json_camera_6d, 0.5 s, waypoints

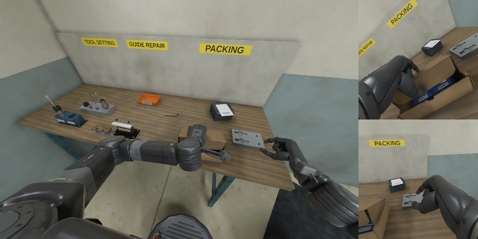R 346 106 479, -36 0 93, 60 -76 23, 13, tips 15 27 124, 15 66 126, 6 43 74, -10 40 66, -21 39 60. L 104 89 557, 19 41 89, -23 90 -36, 35, tips 15 -10 124, 15 -75 125, 6 -44 71, -10 -40 63, -21 -40 57. Base. Head 14 42. Camera 561, -1 -73 -69
{"right": {"position": [0.346, 0.106, 0.479], "rotation": [-0.713, -0.647, -0.270, 0.603, -0.763, 0.234], "gripper": 0.013, "thumb": [0.015, 0.027, 0.124], "index": [0.015, 0.066, 0.126], "middle": [0.006, 0.043, 0.074], "ring": [-0.010, 0.040, 0.066], "little": [-0.021, 0.039, 0.060]}, "left": {"position": [0.104, 0.089, 0.557], "rotation": [0.956, 0.135, -0.260, -0.226, 0.904, -0.364], "gripper": 0.035, "thumb": [0.015, -0.010, 0.124], "index": [0.015, -0.075, 0.125], "middle": [0.006, -0.044, 0.071], "ring": [-0.010, -0.040, 0.063], "little": [-0.021, -0.040, 0.057]}, "base": [0.000, 0.000, 0.000], "head": [0.243, 0.735]}

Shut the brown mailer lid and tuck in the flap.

{"right": {"position": [0.346, 0.106, 0.480], "rotation": [-0.708, -0.652, -0.272, 0.607, -0.759, 0.238], "gripper": 0.013, "thumb": [0.016, 0.027, 0.125], "index": [0.015, 0.066, 0.126], "middle": [0.006, 0.044, 0.074], "ring": [-0.010, 0.040, 0.066], "little": [-0.022, 0.040, 0.059]}, "left": {"position": [0.102, 0.108, 0.561], "rotation": [0.952, 0.126, -0.280, -0.235, 0.886, -0.400], "gripper": 0.022, "thumb": [0.015, -0.015, 0.124], "index": [0.015, -0.073, 0.125], "middle": [0.006, -0.043, 0.071], "ring": [-0.010, -0.040, 0.062], "little": [-0.021, -0.039, 0.057]}, "base": [0.000, 0.000, 0.000], "head": [0.243, 0.735]}
